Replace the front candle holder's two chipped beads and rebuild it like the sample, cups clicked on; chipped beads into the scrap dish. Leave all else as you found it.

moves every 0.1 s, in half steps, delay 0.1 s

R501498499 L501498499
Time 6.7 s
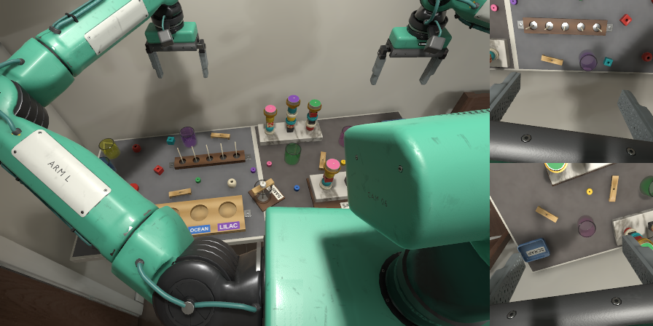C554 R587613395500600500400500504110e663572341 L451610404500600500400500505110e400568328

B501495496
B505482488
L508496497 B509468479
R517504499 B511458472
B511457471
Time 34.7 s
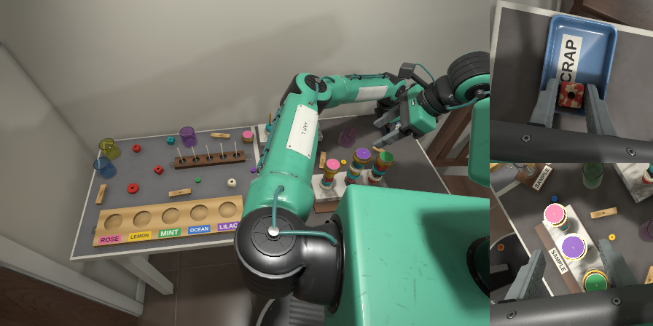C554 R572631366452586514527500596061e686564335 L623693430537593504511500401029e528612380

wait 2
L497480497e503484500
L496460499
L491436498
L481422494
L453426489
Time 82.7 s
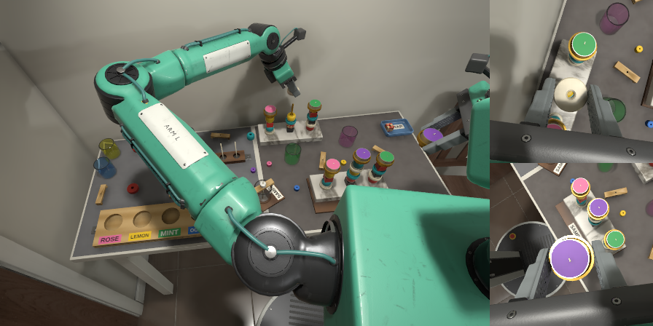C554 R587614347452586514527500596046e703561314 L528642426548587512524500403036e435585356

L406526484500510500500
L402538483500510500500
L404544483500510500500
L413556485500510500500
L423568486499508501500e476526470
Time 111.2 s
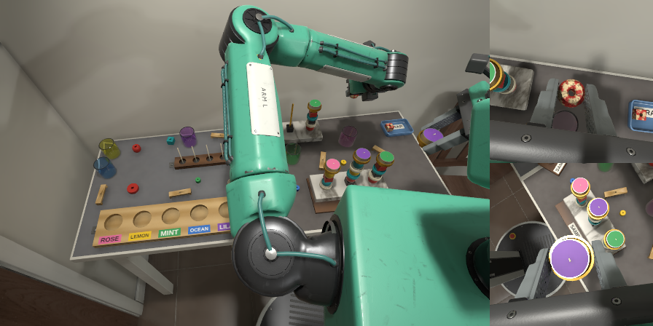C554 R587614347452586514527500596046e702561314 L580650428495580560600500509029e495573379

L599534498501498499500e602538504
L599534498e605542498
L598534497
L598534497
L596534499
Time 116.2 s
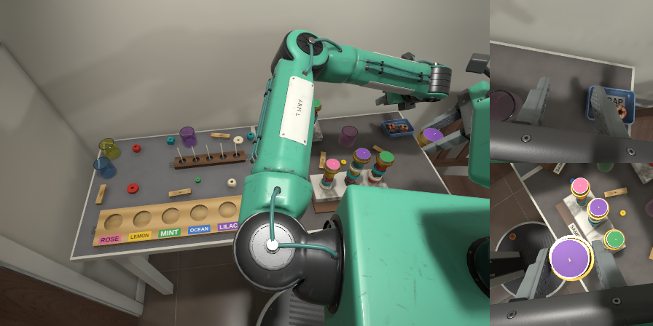C554 R587614347452586514527500596046e702561314 L603656427493580560599500512047e518585381

L392470494499498501500e400474500
L393468492499498501500e402476494
L392468494e402476489
L394472495499498501500e402480483
L394472495e401484478
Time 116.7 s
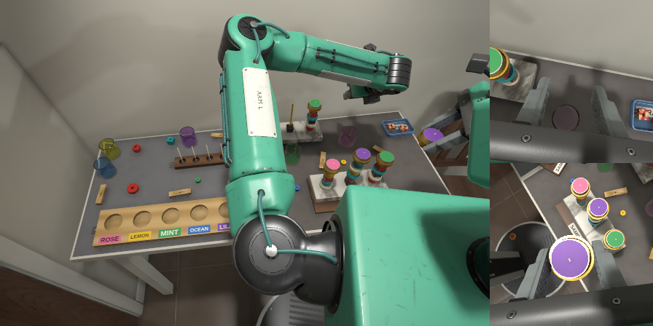C554 R587614346452586514527500596046e703561314 L574648425492579560599500513047e490577380

L393476492500496500500e401488472
L393480492e402492468
L392484494e405496462
L391486495499498501500
L392492494
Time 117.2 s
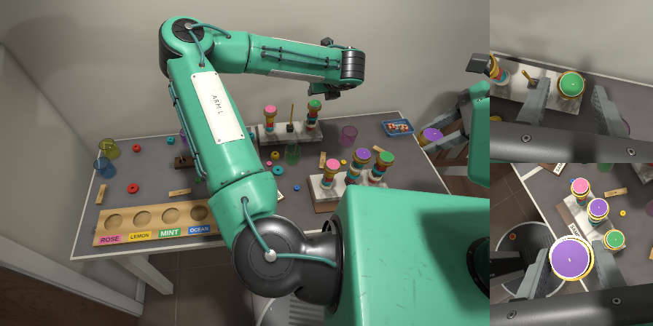C554 R587614346452586514527500596046e703561314 L544642423491579560599500515047e462573371

L392496494500498500500
L391500492500498500500
L391504492500498500500
L392510494500496500500e419524434
L392512494e428524431
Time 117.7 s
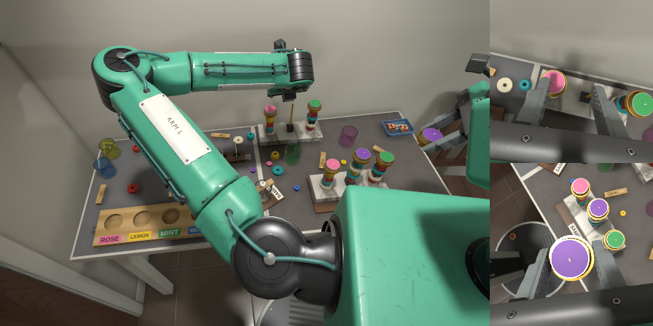C554 R586614346452586514527500596046e703561314 L514641421490580560599500517047e435578355

L395514493
L396518492499498501500
L393520492
L398520493501498501500
L395522493
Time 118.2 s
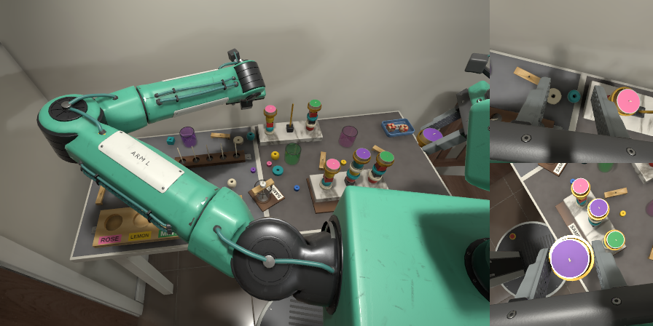C554 R586614347452586514527500596046e703561314 L484646420489580559598500518047e416588334

L395520493500498500500
L395520493
L396520492500498500500
L396518492
L398518493501498501500
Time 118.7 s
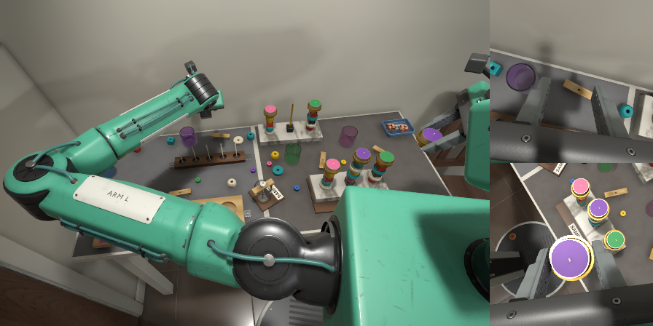C554 R586614347452587514527500596046e703561314 L455653418488580559598500520047e406599312

L396520492501496501500
L398520493
L398518493500498500500
L398518493500498500500e498520466
L396518492e499522472
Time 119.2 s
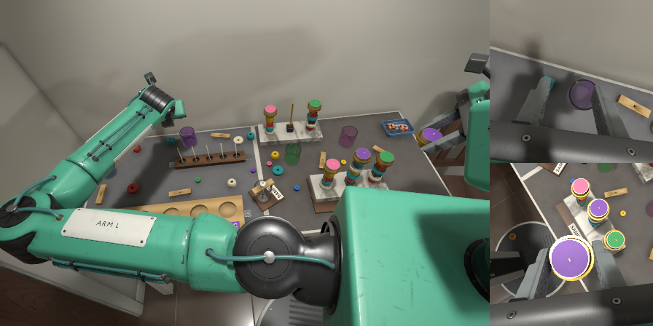C554 R586614347452587514527500596046e703561314 L425659416487580559598500522047e403606297

L396520492501498501500e499516477
L399526492
L402534492500496500500
L416550494
L436564496
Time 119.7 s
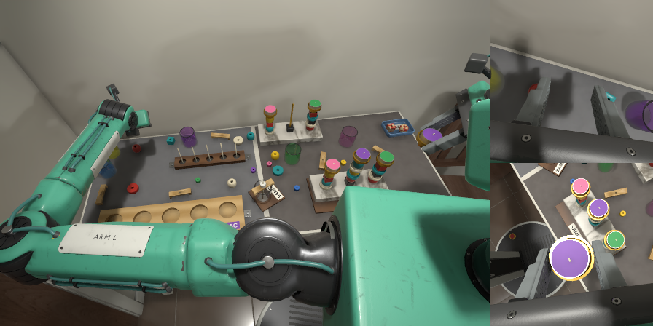C554 R586614346452587514527500596046e703561314 L397667414486580559597499524047e402609290

L459566495e498480526
L481558497e501480528
L496542496e501490525
L501522499
hold
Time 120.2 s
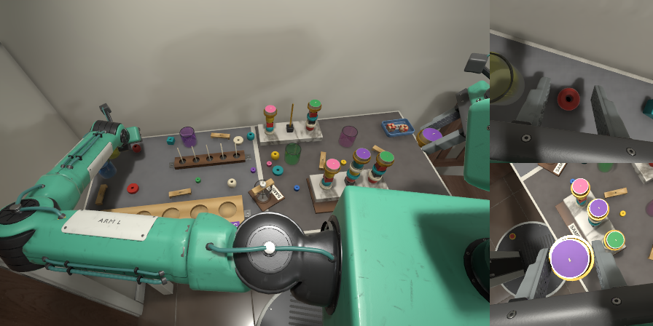C554 R586614347452587514527500596046e703561314 L386684414486580559597499524047e403606295

L501500496
hold
hold
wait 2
L503496500
L506496500
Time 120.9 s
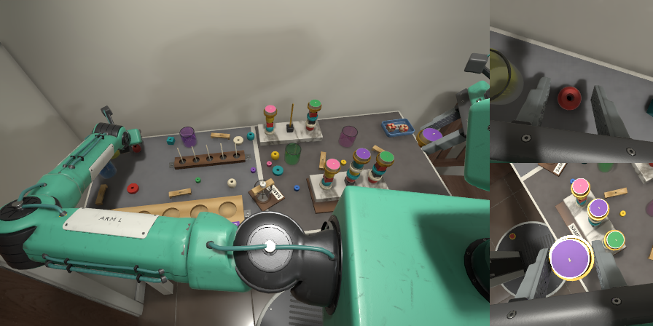C554 R586614347452587514527500596046e703561314 L386685414486580559597499524047e403606296

L506496500
hold
hold
L500506494
L500518492
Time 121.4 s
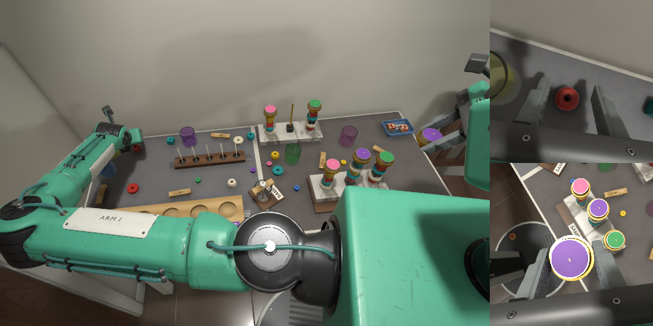C554 R586614347452587514527500596046e703561314 L387685414486580559597499524047e403606296

L501526493
L503528497
L503524497
L503516497
hold
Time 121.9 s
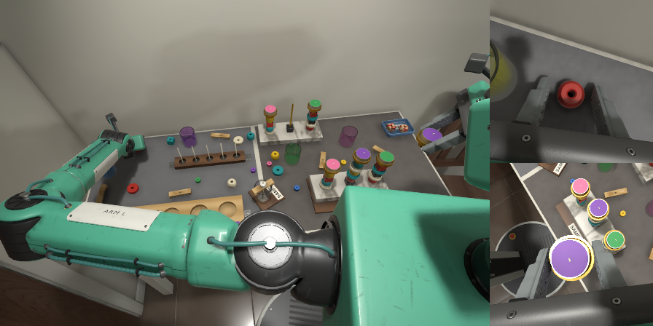C554 R586614347452587514527500596046e703561314 L387693413486580559597499524047e403605299

L501498499
L501496499499500501469
hold
hold
hold
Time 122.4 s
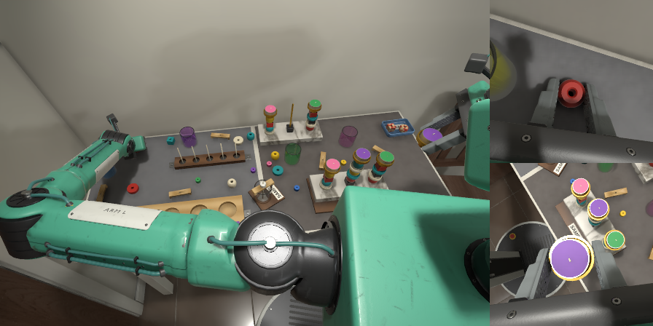C554 R586614347452587514527500596046e703561314 L387693413485580558597500524028e403605300

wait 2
L504480498
L510460498
L534446498
L561442499501502499500
L585450502500504500500
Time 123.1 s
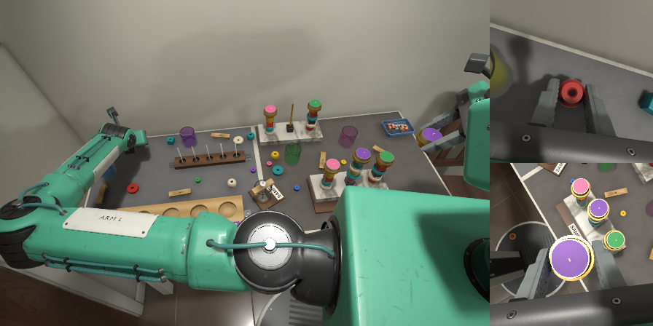C554 R586614347452587514527500596046e703561314 L392685414485580558597500524028e403605296

L601464503500504500500
L606472502500504500500
L606472502500504500500
L605470501500504500500
L608470501501504499500
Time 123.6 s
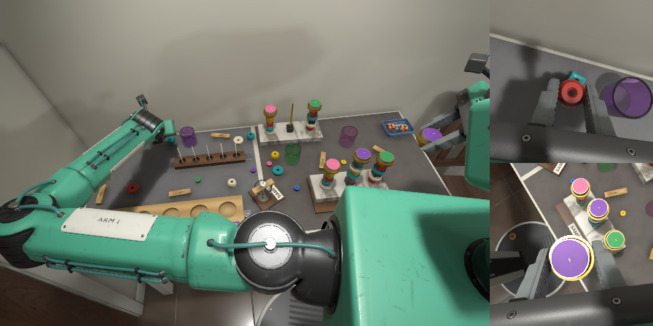C554 R586614347452587514527500596046e703561314 L419676415487580559598501521028e403605296

L606472502501504499500
L605472501500504500500
L606472502500504500500
L606472502500504500500
L605470501500504500500
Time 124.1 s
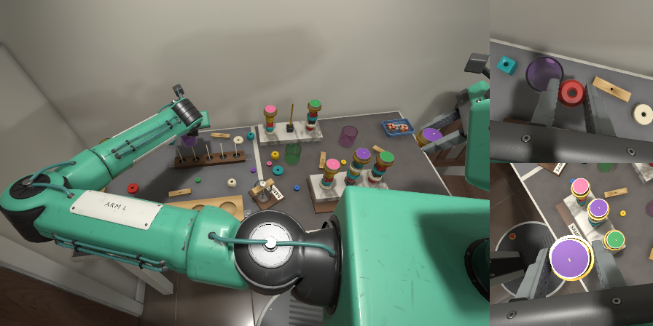C554 R586614347452587514527500596046e703561314 L449668416489580560598500517028e404603306

L606472499499504499500
Re500500500 L608472501499504499500e527480574
L605472501500504500500
L605468501501504501500
L605472501500504500500
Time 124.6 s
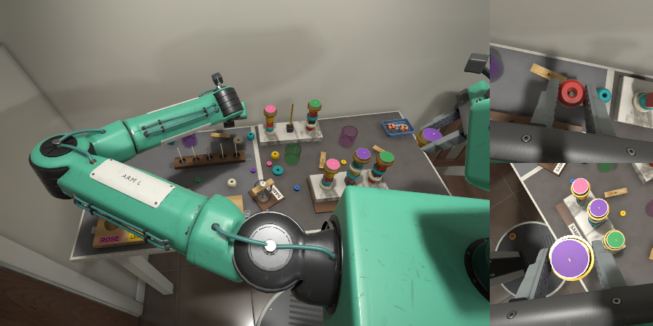C554 R586614347452587514527500596046e702561314 L478661417492580560599500514028e411599325

L606472502500504500500
L605472501500504500500e559476584
L608470501500504500500e563474582
L605470501500504500500e567478578
L602474501500504500500e570480572
